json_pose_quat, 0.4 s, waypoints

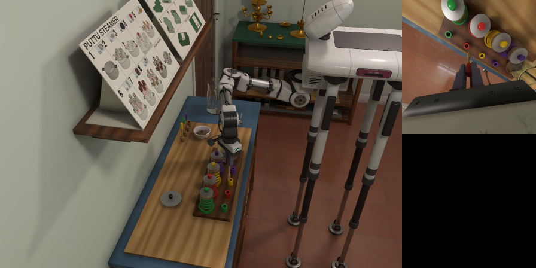R 520 439 1018, -1 0 -100, 70 -71 -1, 13. Base. Camera 353 1681 2113, 18 -78 -60, -98 -21 -2
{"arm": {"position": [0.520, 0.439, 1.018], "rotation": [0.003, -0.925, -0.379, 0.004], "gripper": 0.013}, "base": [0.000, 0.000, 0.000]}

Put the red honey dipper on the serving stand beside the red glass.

{"arm": {"position": [0.516, 0.445, 0.967], "rotation": [0.003, -0.925, -0.379, 0.005], "gripper": 0.008}}
